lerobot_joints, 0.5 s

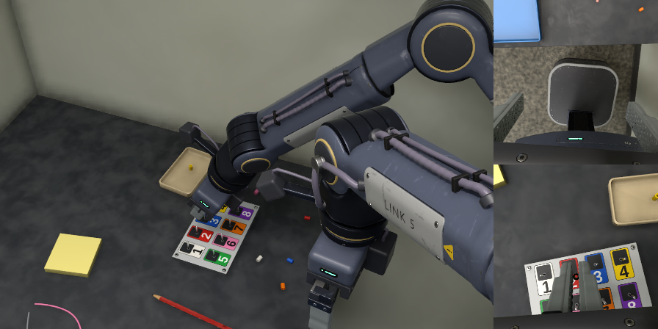R joints -10 64 -5 71 -42 27 39, 683 -113 65, 45 0 -89, 0 -100 0, 6. L joints -33 17 -1 106 -18 68 40, 370 76 286, 0 0 -100, 0 -100 0, 110. Torso joints 535. Camera 258 502 928, 34 -62 -71, -88 -47 -1
{"right_j1.pos": -10.4, "right_j2.pos": 63.7, "right_j3.pos": -4.9, "right_j4.pos": 70.8, "right_j5.pos": -42.0, "right_j6.pos": 26.9, "right_j7.pos": 39.2, "right_grip.pos": 6, "left_j1.pos": -32.6, "left_j2.pos": 17.4, "left_j3.pos": -1.5, "left_j4.pos": 106.4, "left_j5.pos": -18.0, "left_j6.pos": 68.0, "left_j7.pos": 39.7, "left_grip.pos": 100, "t1.pos": 534.8}

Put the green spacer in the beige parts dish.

{"right_j1.pos": 2.4, "right_j2.pos": 74.4, "right_j3.pos": 5.8, "right_j4.pos": 43.3, "right_j5.pos": -37.2, "right_j6.pos": 39.0, "right_j7.pos": 17.6, "right_grip.pos": 5, "left_j1.pos": -32.7, "left_j2.pos": 17.3, "left_j3.pos": -1.5, "left_j4.pos": 106.4, "left_j5.pos": -18.0, "left_j6.pos": 68.0, "left_j7.pos": 39.7, "left_grip.pos": 100, "t1.pos": 534.7}
